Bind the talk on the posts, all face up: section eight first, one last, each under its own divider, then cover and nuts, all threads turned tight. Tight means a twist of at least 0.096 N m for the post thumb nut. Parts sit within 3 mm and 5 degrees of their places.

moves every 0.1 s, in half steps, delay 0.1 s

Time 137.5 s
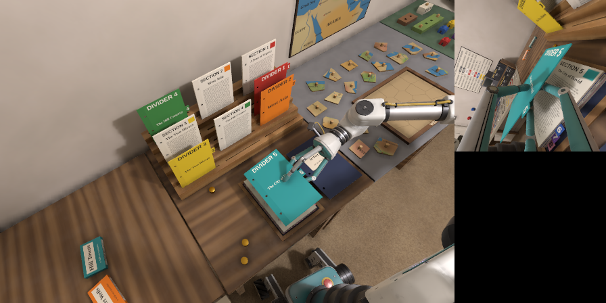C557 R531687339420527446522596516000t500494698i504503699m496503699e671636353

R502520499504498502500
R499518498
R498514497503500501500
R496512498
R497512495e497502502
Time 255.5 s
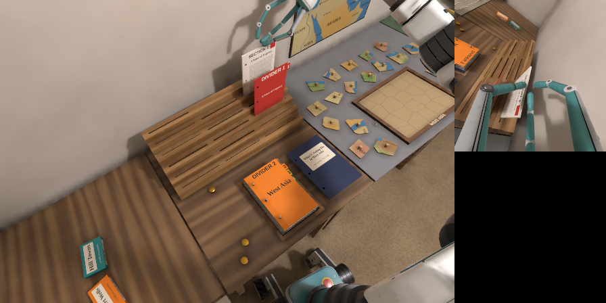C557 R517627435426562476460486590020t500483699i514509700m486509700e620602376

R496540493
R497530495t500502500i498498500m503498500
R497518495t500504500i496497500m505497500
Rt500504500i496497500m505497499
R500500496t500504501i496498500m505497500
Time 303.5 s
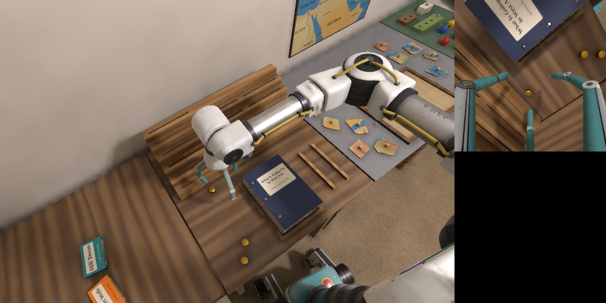C557 R479690341501600499444500417105t500442700i549529699m448530700e570609364

R436554514504478502500t500512500i490494500m510494500
R464532509t500512500i490494500m510494500
R485516502501494502500t500512500i490494500m510494500
Rt500512500i490494500m510494500
Rt500512500i490494500m510494500
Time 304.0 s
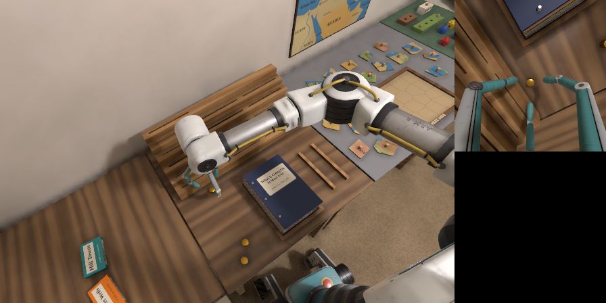C557 R468699344501600500455500411065t500463700i533519699m464521700e558615356

Rt500505500i491495500m511494500
Rt500505500i496498500m509495500
Rt500504500i497498500m505497500
Rt500503499i497498499m503498499
Rt500508498i489494497m509495497
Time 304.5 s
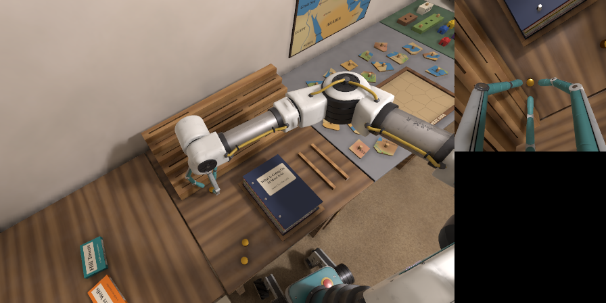C557 R468699344500600500455500411040t500474700i523513699m477513700e558615356

Rt500501500i500500501m501500500
R501504497t500497501i504502501m497502501
R501518495
R503532494
R503542494i501501500
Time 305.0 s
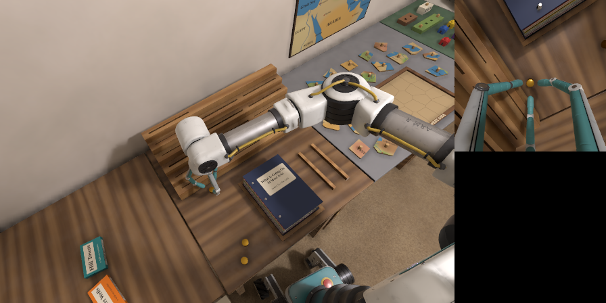C557 R468700344500600500455500411039t500474699i522513699m478513699e558616356

R501544495
R501542497
R499532498e497514495
R499518498
hold
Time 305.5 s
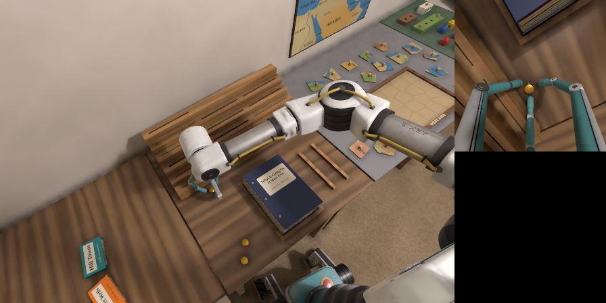C557 R468709343500600500455500411040t500474699i523513699m477513699e558621355

R501500497
Rt500505500i496498500m504497500
hold
Rt500505500i496498500m504497500
Rt500505500i497498500m504498500
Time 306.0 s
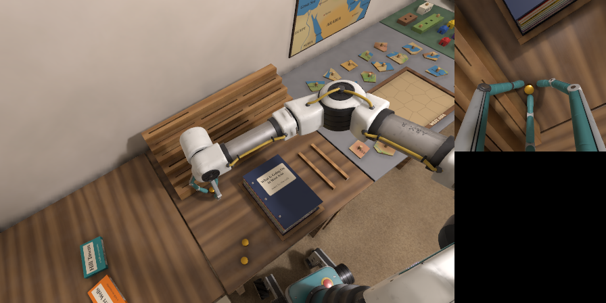C557 R468710343500600500455500411032t500478699i519511699m481511699e558621355

Rt500505500i497498500m504498500
Rt500505500i497498500m504498500
Rt500505500i497498500m504498500
Rt500499500i497498500m500499500
Rt500499500i497498501m499500500
